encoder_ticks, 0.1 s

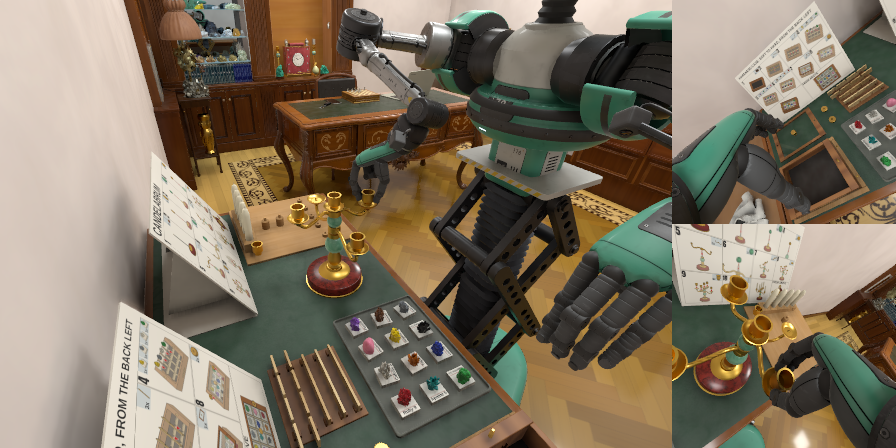R joints 103 19 -111 116 73 -102 150, 384 -56 220, 0 0 -100, 59 -81 0, 24, tips 15 27 124, 24 66 126, 7 67 126, -10 42 57, -22 42 52. L joints 120 107 -109 123 76 -66 18, 395 430 313, 0 1 -100, -100 0 0, 96, tips 15 12 123, 21 -106 124, 4 -106 125, -13 -107 122, -28 -104 102. Torso joints 341. Base. Camera 734 544 579, -34 -77 -53, -91 41 0
3225,2263,781,3362,2882,890,3750,24,15,27,124,24,66,126,7,67,126,-10,42,57,-22,42,52,3414,3266,811,3446,2917,1299,2253,96,15,12,123,21,-106,124,4,-106,125,-13,-107,122,-28,-104,102,341,0,0,2048

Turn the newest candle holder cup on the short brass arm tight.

3269,2343,737,3474,2750,1018,3544,28,14,25,124,24,68,126,7,69,126,-10,42,57,-22,42,52,3414,3266,811,3447,2915,1299,2255,96,15,12,123,21,-106,124,4,-106,125,-13,-107,122,-28,-104,102,342,0,0,2048
